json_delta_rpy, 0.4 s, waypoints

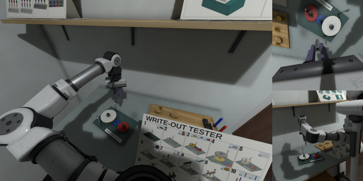R 662 199 1091, 0 -1 -100, -32 95 -1, 17. Base. Camera 255 15 1474, 77 14 -63, 17 -98 0

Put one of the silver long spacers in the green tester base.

{"arm": {"position": {"x": 10.4, "y": 41.4, "z": 10.8}, "rotation": {"roll": 0.7, "pitch": -0.3, "yaw": -1.3}, "grip": 0.00}, "base": {"forward": -0.2, "left": -0.2, "turn_left": 0.0}}
